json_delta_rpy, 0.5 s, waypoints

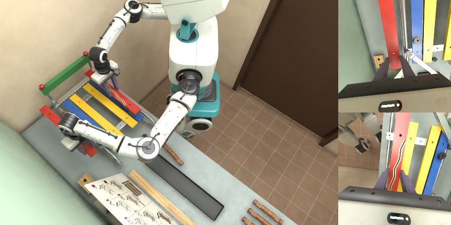R 427 147 188, -7 5 -100, 59 81 0, 39. L 485 462 185, 1 1 -100, -57 -82 -2, 39. Base. Camera 102 820 1255, 2 -47 -88, -100 -7 2

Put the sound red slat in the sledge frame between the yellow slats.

{"right": {"position": {"x": 0.0, "y": 0.0, "z": 0.8}, "rotation": {"roll": 0.0, "pitch": -0.1, "yaw": 0.0}, "grip": 0.15}, "left": {"position": {"x": -132.6, "y": -70.2, "z": -0.8}, "rotation": {"roll": -0.8, "pitch": 0.5, "yaw": 0.0}, "grip": 0.20}}
